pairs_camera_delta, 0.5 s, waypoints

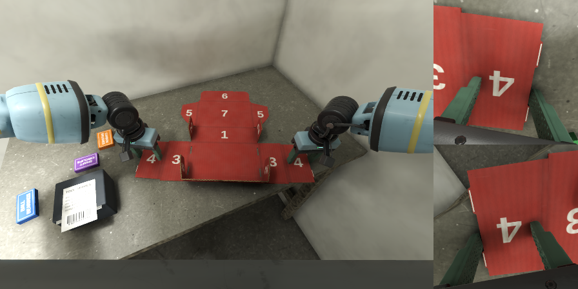R 272 47 635, -7 56 83, -99 4 -11, 61. L -222 34 646, 6 56 83, -98 -11 15, 61. Base. Head 0 52. Camera 546, 0 -62 -79

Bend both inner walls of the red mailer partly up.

R: position x=-10 y=-17 z=-19 rotation rx=+14.4 ry=+2.2 rz=+13.2 grip=-1 | L: position x=+12 y=-17 z=-19 rotation rx=+13.9 ry=-1.8 rz=-13.5 grip=-1 | base forward=+0 left=+0 turn_left=+0.0 | head pan=+0.1 tilt=-0.1
